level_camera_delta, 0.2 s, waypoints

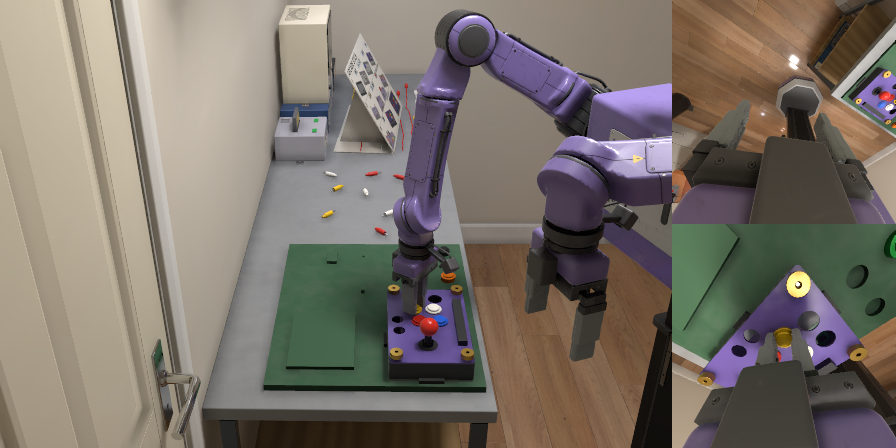R 137 907 1277, 0 100 0, 60 0 80, 23. L 267 592 779, 0 100 0, -32 0 95, 94. Base. Camera 982, -1 49 87, 100 2 0

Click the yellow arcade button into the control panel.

R500500500500500500477 L499500500500500500500 B500500500
